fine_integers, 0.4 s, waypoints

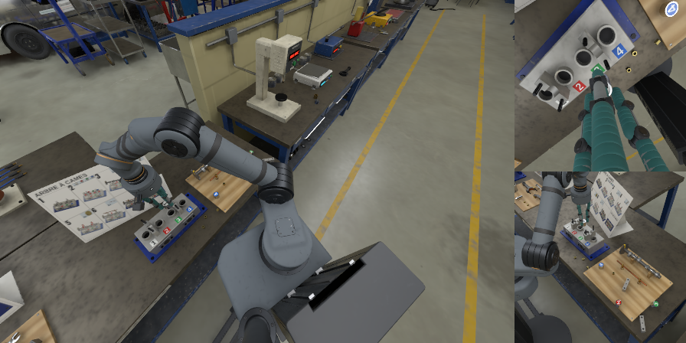R 461 294 201, 0 -1 -100, 35 -94 1, 29. Base. Camera 2 131 853, 49 -30 -81, -52 -85 0
46127,29391,20096,30790,5639,-72,2931,0,0,0

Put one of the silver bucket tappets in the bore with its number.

44278,39204,20659,30823,5673,12,2018,1,1,1
